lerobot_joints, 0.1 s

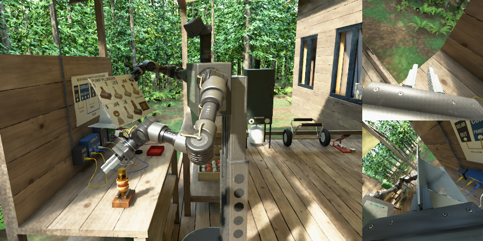R joints 95 82 -80 112 -31 42 -65, 489 -317 1359, 30 91 -29, 76 -41 -51, 3. L joints 25 52 -31 119 -49 -76 -67, 561 417 1053, 75 33 -58, 40 -92 0, 25. Torso joints 886. Base. Camera 371 1430 1471, -12 -97 -23, -99 13 -3
{"right_j1.pos": 95.2, "right_j2.pos": 81.8, "right_j3.pos": -79.9, "right_j4.pos": 112.1, "right_j5.pos": -30.9, "right_j6.pos": 42.2, "right_j7.pos": -64.9, "right_grip.pos": 3, "left_j1.pos": 24.7, "left_j2.pos": 52.4, "left_j3.pos": -30.6, "left_j4.pos": 119.5, "left_j5.pos": -48.7, "left_j6.pos": -76.5, "left_j7.pos": -66.5, "left_grip.pos": 23, "t1.pos": 885.5, "forward.pos": 0.0, "left.pos": 0.0, "turn_left.pos": 0.0}

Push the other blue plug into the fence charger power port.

{"right_j1.pos": 93.3, "right_j2.pos": 77.9, "right_j3.pos": -80.3, "right_j4.pos": 112.1, "right_j5.pos": -28.5, "right_j6.pos": 39.1, "right_j7.pos": -64.4, "right_grip.pos": 0, "left_j1.pos": 24.7, "left_j2.pos": 52.6, "left_j3.pos": -30.7, "left_j4.pos": 119.5, "left_j5.pos": -48.5, "left_j6.pos": -76.4, "left_j7.pos": -66.5, "left_grip.pos": 23, "t1.pos": 885.6, "forward.pos": 0.0, "left.pos": 0.0, "turn_left.pos": 0.0}
